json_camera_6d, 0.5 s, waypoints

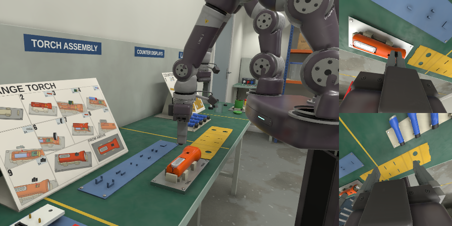R 143 -77 1163, -5 97 22, 66 -13 74, 94. L 41 84 795, -3 96 27, 19 -26 95, 7. Base. Camera 350, 5 -97 -22
{"right": {"position": [0.143, -0.077, 1.163], "rotation": [-0.749, -0.183, 0.637, 0.661, -0.134, 0.738], "gripper": 0.094}, "left": {"position": [0.041, 0.084, 0.795], "rotation": [-0.981, -0.082, 0.177, 0.193, -0.264, 0.945], "gripper": 0.007}, "base": [0.000, 0.000, 0.000]}

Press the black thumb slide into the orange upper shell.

{"right": {"position": [0.144, -0.076, 1.162], "rotation": [-0.745, -0.184, 0.641, 0.665, -0.130, 0.736], "gripper": 0.094}, "left": {"position": [0.064, 0.099, 0.778], "rotation": [-0.902, -0.137, 0.410, 0.430, -0.177, 0.885], "gripper": 0.000}, "base": [0.000, 0.000, 0.000]}
